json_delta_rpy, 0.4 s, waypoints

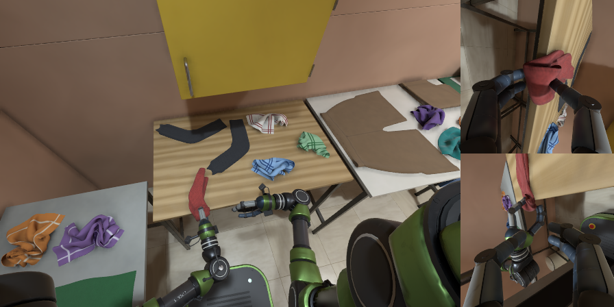R 367 -86 843, 5 88 -47, -2 -47 -88, 34, tips 0 -26 145, 12 25 147, -12 25 146. L 395 64 781, 80 15 -59, 58 10 81, 36, tips 0 27 145, 12 -26 146, -12 -26 147. Base. Head -9 54. Camera 103 -11 1622, 57 -9 -81, -15 -99 0

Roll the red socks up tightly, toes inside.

{"right": {"position": {"x": 0.5, "y": 0.7, "z": -0.6}, "rotation": {"roll": 0.1, "pitch": 0.4, "yaw": 0.0}, "thumb": {"thumb_x": 0.0, "thumb_y": -0.1, "thumb_z": 0.0}, "index": {"index_x": 0.0, "index_y": 0.8, "index_z": -0.1}, "middle": {"middle_x": 0.0, "middle_y": 0.4, "middle_z": -0.1}}, "left": {"position": {"x": 3.9, "y": 1.0, "z": 3.9}, "rotation": {"roll": 0.0, "pitch": -2.0, "yaw": 0.0}, "grip": 0.20, "thumb": {"thumb_x": 0.0, "thumb_y": -5.5, "thumb_z": 0.3}, "index": {"index_x": 0.0, "index_y": 6.0, "index_z": 0.5}, "middle": {"middle_x": 0.0, "middle_y": 6.0, "middle_z": 0.2}}, "base": {"forward": 0.1, "left": 0.0, "turn_left": 0.0}, "head": {"pan": 0.0, "tilt": -0.1}}
